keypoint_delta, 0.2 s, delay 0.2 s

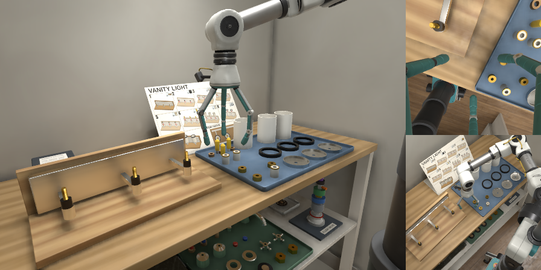R 56 220 670, -1 100 0, 88 0 48, 99, tips 0 -56 200, 49 28 200, -49 28 200. Base. Camera 369, -1 30 95, 100 3 0

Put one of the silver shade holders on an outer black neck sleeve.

R607519553508501488495499509t500500500i500500500m500500500 B500500500
